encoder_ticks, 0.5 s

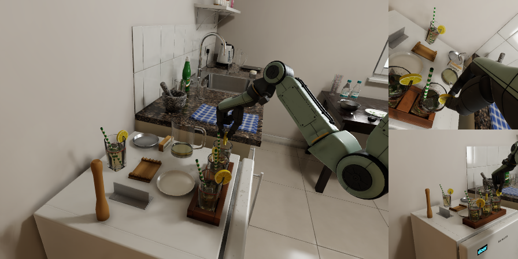R joints 45 4 117 20 -89 -30, 471 -272 159, 0 -1 -100, 98 -17 0, 0, tips 19 45 149, 22 66 151, 8 53 81, -13 50 72. Torso joints 787. Camera 407 459 527, 22 -87 -45, -95 -29 9
2561,2093,3374,2275,1038,1708,0,19,45,149,22,66,151,8,53,81,-13,50,72,787

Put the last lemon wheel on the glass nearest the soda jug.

2561,2085,3359,2275,1060,1700,0,20,50,148,22,62,149,8,53,82,-13,50,72,787
